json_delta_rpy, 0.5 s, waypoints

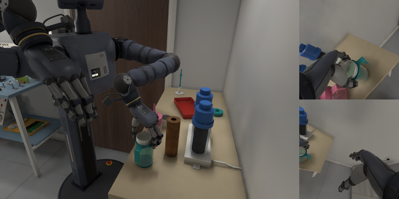R 425 -373 334, 0 0 -100, 100 0 0, 96, tips 15 -12 123, 21 106 124, 4 106 125, -13 107 122, -28 104 102. L 461 -133 106, 0 0 -100, -100 2 0, 73, tips 15 -2 125, 24 -90 126, 6 -89 126, -10 -43 56, -22 -42 51. Base. Camera 749 -592 524, -46 78 -42, 86 51 1

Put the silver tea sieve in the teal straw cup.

{"right": {"position": {"x": 2.2, "y": 12.1, "z": -15.9}, "rotation": {"roll": 4.5, "pitch": 0.0, "yaw": 2.8}}, "left": {"position": {"x": -2.0, "y": 13.6, "z": 36.9}, "rotation": {"roll": 0.0, "pitch": 0.0, "yaw": -2.3}, "grip": 0.75, "thumb": {"thumb_x": 0.0, "thumb_y": -2.3, "thumb_z": 0.5}, "index": {"index_x": 0.0, "index_y": -0.7, "index_z": 0.0}, "middle": {"middle_x": 0.0, "middle_y": -0.3, "middle_z": -0.5}, "ring": {"ring_x": 0.1, "ring_y": 3.0, "ring_z": 10.1}, "little": {"little_x": 0.9, "little_y": 2.2, "little_z": 8.9}}, "base": {"forward": 0.1, "left": 0.0, "turn_left": 0.0}}
